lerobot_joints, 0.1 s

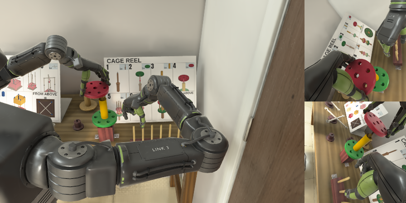R joints 77 52 -79 101 101 -60 -32, 470 -148 156, -1 0 -100, 25 97 0, 44, tips 15 5 125, 15 84 126, 6 44 74, -10 40 66, -21 39 60. L joints 73 25 -58 109 56 -90 45, 488 18 254, 0 -5 -100, -89 45 -2, 96, tips 15 12 123, 21 -103 125, 4 -101 126, -13 -95 122, -28 -96 107. Torso joints 369. Base. Camera -232 -503 836, 74 30 -60, 38 -93 1
{"right_j1.pos": 76.8, "right_j2.pos": 52.0, "right_j3.pos": -78.7, "right_j4.pos": 101.1, "right_j5.pos": 100.9, "right_j6.pos": -60.0, "right_j7.pos": -31.7, "right_grip.pos": 46, "right_thumb_x.pos": 15.1, "right_thumb_y.pos": 5.2, "right_thumb_z.pos": 124.5, "right_index_x.pos": 15.0, "right_index_y.pos": 84.4, "right_index_z.pos": 125.7, "right_middle_x.pos": 6.0, "right_middle_y.pos": 43.7, "right_middle_z.pos": 74.1, "right_ring_x.pos": -9.8, "right_ring_y.pos": 40.0, "right_ring_z.pos": 66.2, "right_little_x.pos": -21.1, "right_little_y.pos": 38.8, "right_little_z.pos": 59.7, "left_j1.pos": 73.3, "left_j2.pos": 25.4, "left_j3.pos": -58.1, "left_j4.pos": 109.2, "left_j5.pos": 55.5, "left_j6.pos": -89.6, "left_j7.pos": 44.9, "left_grip.pos": 100, "left_thumb_x.pos": 15.2, "left_thumb_y.pos": 11.9, "left_thumb_z.pos": 123.1, "left_index_x.pos": 20.9, "left_index_y.pos": -103.0, "left_index_z.pos": 125.0, "left_middle_x.pos": 3.6, "left_middle_y.pos": -100.8, "left_middle_z.pos": 125.7, "left_ring_x.pos": -12.8, "left_ring_y.pos": -94.9, "left_ring_z.pos": 121.6, "left_little_x.pos": -28.1, "left_little_y.pos": -95.6, "left_little_z.pos": 106.8, "t1.pos": 369.3, "forward.pos": 0.0, "left.pos": 0.0, "turn_left.pos": 0.0}

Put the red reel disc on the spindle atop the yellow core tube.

{"right_j1.pos": 76.8, "right_j2.pos": 52.0, "right_j3.pos": -78.7, "right_j4.pos": 101.1, "right_j5.pos": 100.9, "right_j6.pos": -59.9, "right_j7.pos": -31.7, "right_grip.pos": 29, "right_thumb_x.pos": 15.1, "right_thumb_y.pos": 17.7, "right_thumb_z.pos": 124.5, "right_index_x.pos": 15.0, "right_index_y.pos": 73.4, "right_index_z.pos": 125.7, "right_middle_x.pos": 6.0, "right_middle_y.pos": 43.7, "right_middle_z.pos": 73.9, "right_ring_x.pos": -9.8, "right_ring_y.pos": 40.0, "right_ring_z.pos": 66.1, "right_little_x.pos": -20.9, "right_little_y.pos": 38.7, "right_little_z.pos": 59.8, "left_j1.pos": 73.1, "left_j2.pos": 22.5, "left_j3.pos": -58.8, "left_j4.pos": 107.5, "left_j5.pos": 53.7, "left_j6.pos": -88.9, "left_j7.pos": 46.8, "left_grip.pos": 87, "left_thumb_x.pos": 17.0, "left_thumb_y.pos": -42.1, "left_thumb_z.pos": 124.1, "left_index_x.pos": 19.9, "left_index_y.pos": -77.6, "left_index_z.pos": 128.9, "left_middle_x.pos": 3.7, "left_middle_y.pos": -85.2, "left_middle_z.pos": 125.3, "left_ring_x.pos": -11.7, "left_ring_y.pos": -89.3, "left_ring_z.pos": 122.4, "left_little_x.pos": -28.1, "left_little_y.pos": -95.6, "left_little_z.pos": 106.9, "t1.pos": 369.3, "forward.pos": -0.1, "left.pos": -0.2, "turn_left.pos": 0.0}
